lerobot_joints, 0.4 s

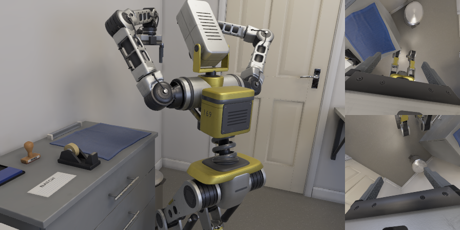R joints 155 41 -120 99 -43 101 -130, 348 -203 317, 0 0 -100, 0 100 0, 110. L joints 151 21 -119 80 -36 99 -130, 389 103 344, 0 0 -100, 0 -100 0, 110. Torso joints 312. Base. Camera -741 617 437, 83 -48 -28, -49 -87 2
{"right_j1.pos": 154.9, "right_j2.pos": 41.5, "right_j3.pos": -119.8, "right_j4.pos": 99.2, "right_j5.pos": -42.8, "right_j6.pos": 101.4, "right_j7.pos": -130.3, "right_grip.pos": 100, "left_j1.pos": 150.6, "left_j2.pos": 20.5, "left_j3.pos": -119.0, "left_j4.pos": 80.5, "left_j5.pos": -35.8, "left_j6.pos": 99.5, "left_j7.pos": -130.5, "left_grip.pos": 100, "t1.pos": 312.2, "forward.pos": 0.0, "left.pos": 0.0, "turn_left.pos": 0.0}

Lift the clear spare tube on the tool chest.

{"right_j1.pos": 154.8, "right_j2.pos": 41.4, "right_j3.pos": -119.8, "right_j4.pos": 99.2, "right_j5.pos": -42.8, "right_j6.pos": 101.2, "right_j7.pos": -130.2, "right_grip.pos": 100, "left_j1.pos": 150.6, "left_j2.pos": 20.7, "left_j3.pos": -119.0, "left_j4.pos": 80.6, "left_j5.pos": -35.9, "left_j6.pos": 99.5, "left_j7.pos": -130.5, "left_grip.pos": 100, "t1.pos": 312.2, "forward.pos": -0.8, "left.pos": 0.0, "turn_left.pos": 9.2}
